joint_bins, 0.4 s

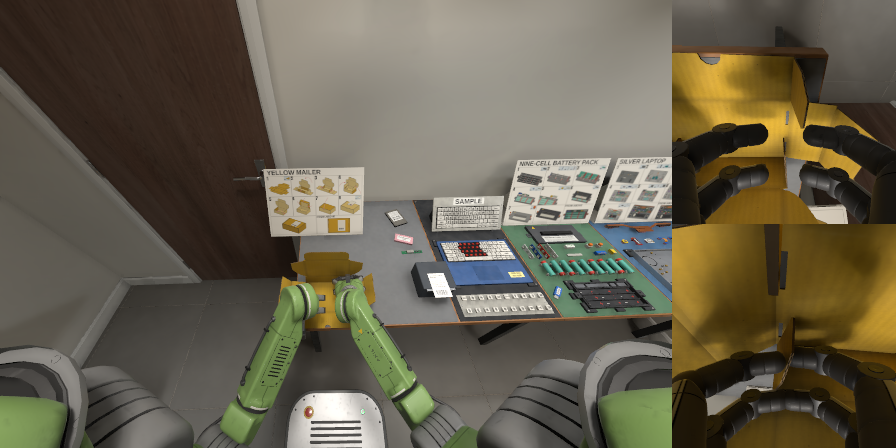R joints -31 -20 24 93 136 74 99, 499 -49 39, 66 -2 -75, -7 99 -9, 0, tips 18 -6 126, 18 9 133, -18 6 130, -18 -4 130. L joints -26 -22 19 115 129 116 76, 402 98 73, 35 6 -93, -3 100 5, 25, tips 18 21 131, 18 -20 130, -18 -20 130, -18 21 131. Torso joints 786. Base. Camera 108 -1 811, 66 -1 -75, -1 -100 0

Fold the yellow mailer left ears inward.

128 128 128 128 128 128 128 0 128 128 128 128 128 127 128 128 128 128 128 128 110 113 108 137 125 77 179 48 128 127 128 128 128 128 128 128 128 128 128 128 128 128 128 128
